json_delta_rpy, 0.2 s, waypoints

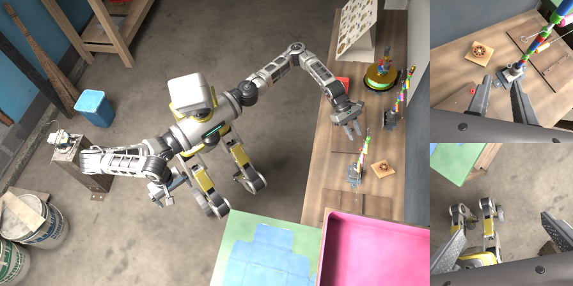R 298 -272 353, 0 0 -100, 0 -100 0, 110. L 451 457 177, 69 -4 -73, -6 -100 0, 28. Base. Camera 863 -241 1388, -52 16 -84, 55 82 -19

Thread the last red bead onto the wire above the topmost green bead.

{"right": {"position": {"x": 0.1, "y": 0.1, "z": 0.3}, "rotation": {"roll": -0.1, "pitch": 0.0, "yaw": 0.0}}, "left": {"position": {"x": 3.7, "y": 27.8, "z": -45.2}, "rotation": {"roll": 0.1, "pitch": -0.3, "yaw": -7.7}}}
